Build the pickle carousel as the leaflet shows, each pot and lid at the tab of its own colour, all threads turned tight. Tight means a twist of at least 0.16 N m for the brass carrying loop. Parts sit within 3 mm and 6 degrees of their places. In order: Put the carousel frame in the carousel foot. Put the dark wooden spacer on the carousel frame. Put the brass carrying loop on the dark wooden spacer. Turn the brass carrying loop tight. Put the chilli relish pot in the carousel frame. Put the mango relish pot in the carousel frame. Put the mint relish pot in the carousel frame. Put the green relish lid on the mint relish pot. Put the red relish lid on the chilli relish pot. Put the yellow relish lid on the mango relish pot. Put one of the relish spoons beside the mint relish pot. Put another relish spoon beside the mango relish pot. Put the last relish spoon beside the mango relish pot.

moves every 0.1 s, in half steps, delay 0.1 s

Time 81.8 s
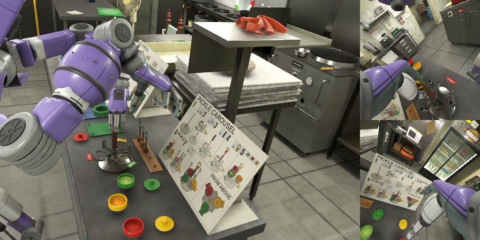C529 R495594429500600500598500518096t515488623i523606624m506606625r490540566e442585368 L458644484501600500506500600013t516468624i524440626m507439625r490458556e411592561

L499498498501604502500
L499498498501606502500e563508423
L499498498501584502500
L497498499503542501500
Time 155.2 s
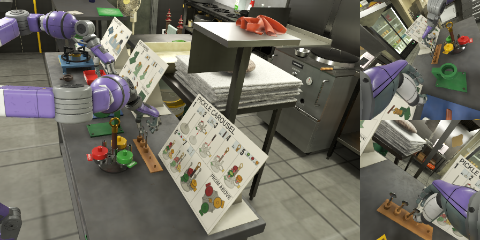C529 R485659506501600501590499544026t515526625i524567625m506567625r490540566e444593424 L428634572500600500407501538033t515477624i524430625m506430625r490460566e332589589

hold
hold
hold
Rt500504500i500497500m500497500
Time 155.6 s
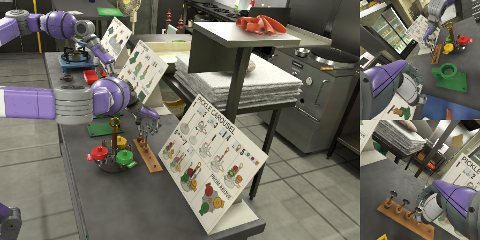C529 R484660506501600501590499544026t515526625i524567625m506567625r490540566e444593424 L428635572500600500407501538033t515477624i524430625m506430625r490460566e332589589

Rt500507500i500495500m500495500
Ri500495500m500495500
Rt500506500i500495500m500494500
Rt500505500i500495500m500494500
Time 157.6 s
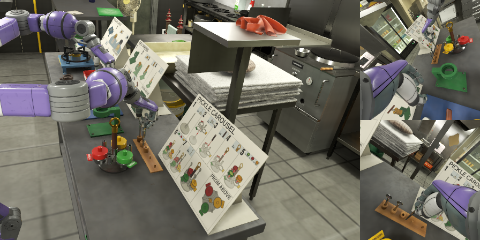C529 R482646499502600501593498537000t515540625i523556626m506554626r490541561e442586415 L428635572500600499408501538033t515477624i524430625m506430625r490460566e332589589

R472442414498526501500
R470444415498526501500
R463448418499526503500
R449460425499524503500e474480441
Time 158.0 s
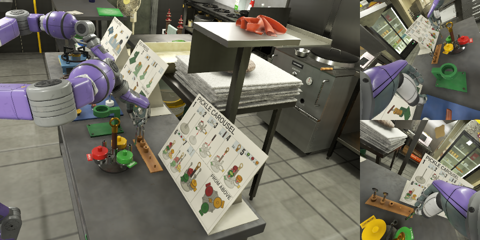C529 R475634481502600501598498518000t515540625i523556626m506554626r490541561e438581400 L428635572500600499408501538033t515477624i524430625m506430625r490460566e332589589

R436474437498522501500e475480452
R419486445498520501500
R414496453499516503500
R445502472499510503500
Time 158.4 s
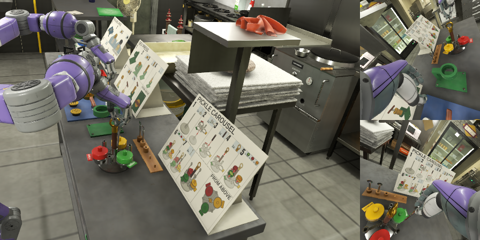C529 R459631468502600501600498504000t515540625i523556626m506554626r490541561e433579391 L428634572500600499408501538033t515477624i524430625m506430625r490460566e332589589

R479502491
hold
R501500502
hold
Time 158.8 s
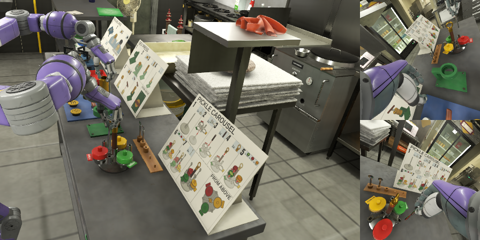C529 R457631467501600500600499502000t515540625i523556626m506554626r490541561e433579390 L428635572500600500407500538033t515477624i524430625m506430625r490460566e332589589

hold
R497518503500500496500
R495538508501500491500
R493546511503500490500
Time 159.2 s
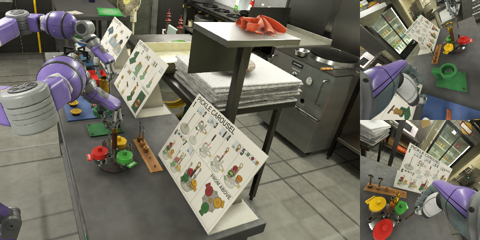C529 R456635468504600501600495502000t515540625i523556626m506554626r490541561e434580391 L428634572500600500407501538033t515477624i524430625m506430625r490460566e332589589

R495542508503500490500
R495526504
hold
R500500500
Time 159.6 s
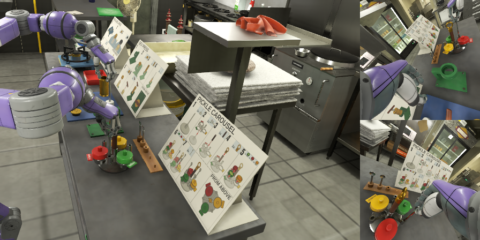C529 R456640469509600502600491502000t515540625i523556626m506554626r490541561e435583393 L428634572500600500407501538033t515477624i524430625m506430625r490460566e332589589

hold
hold
hold
R503502501
R503506501
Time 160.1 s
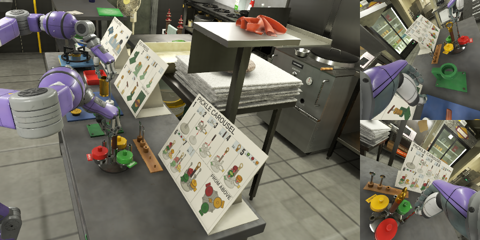C529 R456640469509600502600491502000t515540625i523556626m506554626r490541561e435583393 L428634572500600500407501538033t515477624i524430625m506430625r490460566e332589589

R500510500
R500512500
R500512500
R500510500
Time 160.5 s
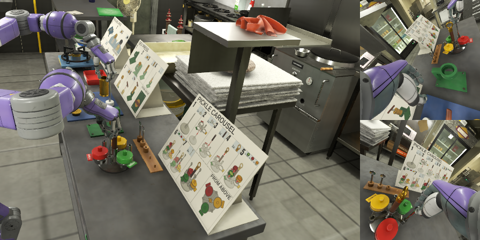C529 R456643469509600502600491502000t515540625i523556626m506554626r490541561e436584393 L428634572500600500407501538033t515477624i524430625m506430625r490460566e332589589

R500506500
hold
hold
hold
R500512500e501498504
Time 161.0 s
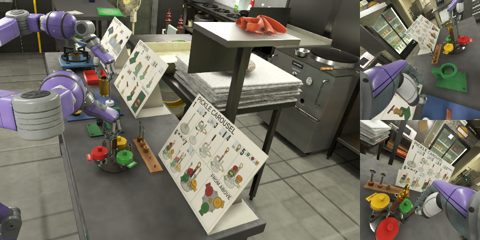C529 R456644469509600502600491502000t515540625i523556626m506554626r490541561e436584393 L428634572500600500407501538033t515477624i524430625m506430625r490460566e332589589

R500522500
R503524501
R502518499
R502510499
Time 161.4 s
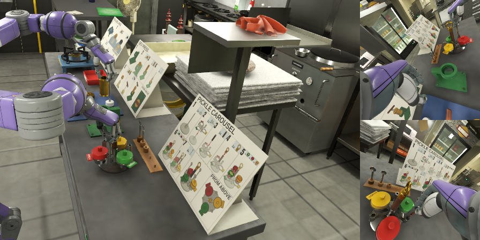C529 R456648469509600502600491502000t515540625i523556626m506554626r490541561e436586394 L428634572500600500407501538033t515477624i524430625m506430625r490460566e332589589

R500504500
hold
hold
Rt500504499i500498499
Rt500501500i500499500m500499500
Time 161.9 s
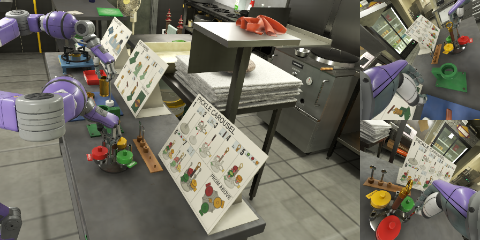C529 R456649469509600502600491502000t515540625i523556626m506554626r490541561e436586394 L428634572500600500407501538033t515477624i524430625m506430625r490460566e332589589

Rt500499500i500501500m500501500
Rt500499500i500502500m500502500
Rt500498500i500502500m500502500
Rt500498500i500503500m500503500
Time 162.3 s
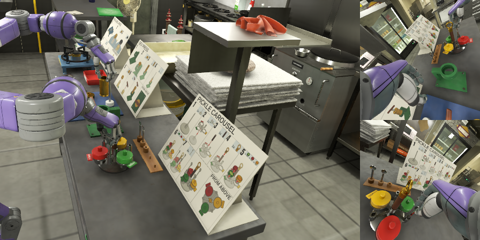C529 R456649469509600502600491502003t515538625i524557626m506556626r490541561e436586394 L428634572500600500407501538033t515477624i524430625m506430625r490460566e332589589

Rt500494500i500505500m500505500r500500501
Rt500490499i500510499m500510499r500499503
Ri500507500r500499504
hold
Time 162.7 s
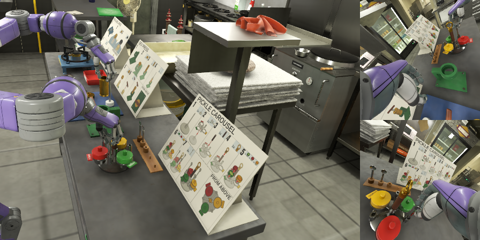C529 R456649469509600502600491502018t515531624i524564625m506564625r490541563e436586394 L428634572500600500407501538033t515477624i524430625m506430625r490460566e332589589

Rr500500502
hold
Rr500500501
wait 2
R500478500t500499501i500501500
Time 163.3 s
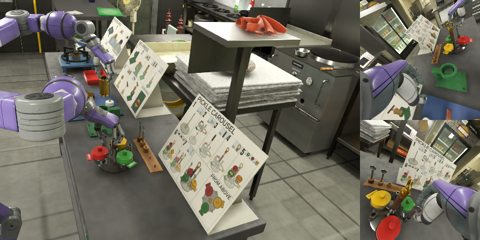C529 R456649469509600502600491502024t515527624i524567626m506567625r490540566e436586394 L428634572500600500407501538033t515477624i524430625m506430625r490460566e332589589

R503456503499498503500
R524440512499494503500t500499500
R549436522501492502500
R562436530501490502500
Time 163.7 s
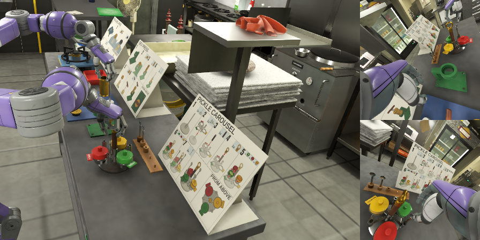C529 R462637472507600502600493506026t515526624i524567626m506567625r490540566e435581394 L428634572500600500407501538033t515477624i524430625m506430625r490460566e332589589

R565440536498486501500e503472525
R559456548498484501500e510478537
R548482559501484502500e515490546
R533514571501482502500e520502559
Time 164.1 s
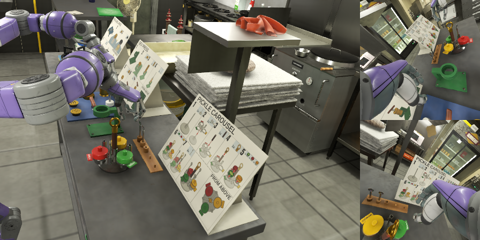C529 R474628482505600502599495516026t515526624i524567626m506567625r490540566e437577401 L428635572500600500407500538033t515477624i524430625m506430625r490460566e332589589

R525536583498478501500
R517552590498478501500
R515554591501478502500
R512554589501478502500
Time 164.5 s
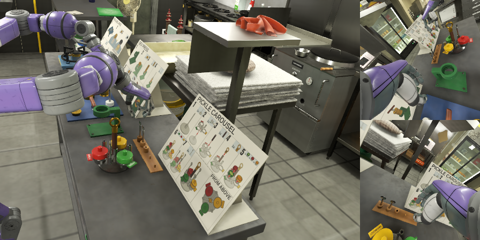C529 R478637500503600501595497532026t515526624i524567626m506567625r490540566e441581417 L428635572500600500407500538033t515477624i524430625m506430625r490460566e332589589

R513556585499480503500
R510556567498484501500
R506552545500490500500
R501534521502494499500
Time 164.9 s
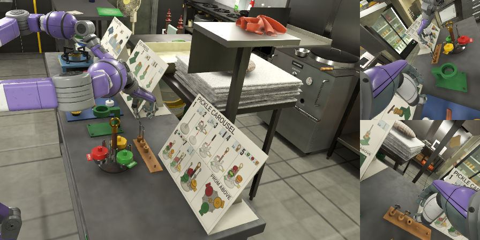C529 R480648515501600500590499543026t515526624i524567626m506567625r490540566e443587430 L428635572500600500407500538033t515477624i524430625m506430625r490460566e332589589

hold
R500502500
hold
R500504500
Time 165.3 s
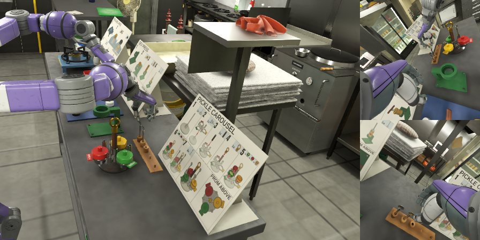C529 R480650516502600501590498544026t515526624i524567626m506567625r490540566e443588431 L428634572500600500408501538033t515477624i524430625m506430625r490460566e332589589

R499514498
R499526498
R500532500
R501530502
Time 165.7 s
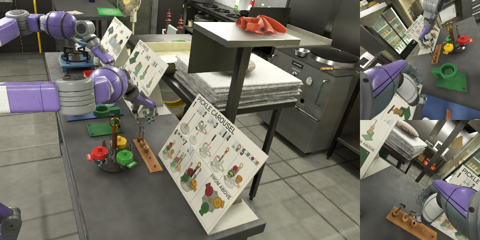C529 R480654515502600501590498544026t515526624i524567626m506567625r490540566e443591431 L428635572500600500407501538033t515477624i524430625m506430625r490460566e332589589

R500530500
R500530500
R500520500
hold
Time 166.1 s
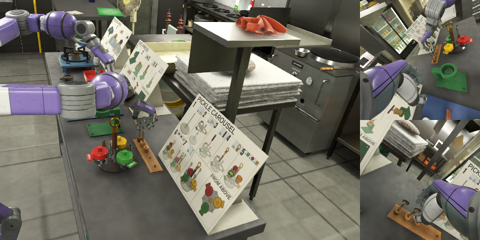C529 R480660516502600501590498544026t515526624i524567626m506567625r490540566e444594432 L428635572500600500407501538033t515477624i524430625m506430625r490460566e332589589

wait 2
Rt500505500i500494500m500495500
hold
Ri500494500m500495500
Rt500504500i500493499m500495500
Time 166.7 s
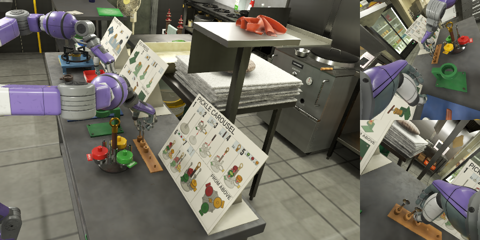C529 R480660516502600501590498544017t515530624i524562626m506563625r490540566e444594432 L428634572500600500407501538033t515477624i524430625m506430625r490460566e332589589

Ri500494500m500495500
Rt500504500i500494500m500495500
Rt500504500i500495500m500495500
Rt500504500i500494500m500495500
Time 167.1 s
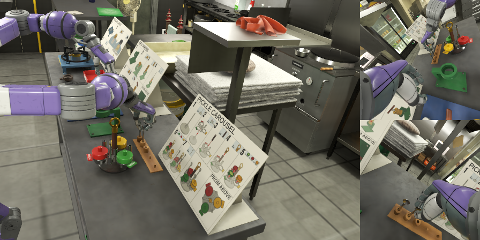C529 R480660516502600501590498544007t515534624i524555626m506557625r490540566e444594432 L428634572500600500407501538033t515477624i524430625m506430625r490460566e332589589

Rt500504500m500495500
Rt500504500m500496500
Rt500503499i499497499m500499499
Rt501505498i499497498r500500498
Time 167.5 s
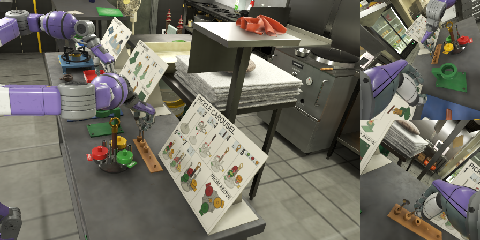C529 R480660516502600501590498544001t515536625i524552626m506552626r490540566e444594432 L428634572500600500407501538033t515477624i524430625m506430625r490460566e332589589

Rr500500497
Rt501504499i499498499m500498499
Rr500500497
hold
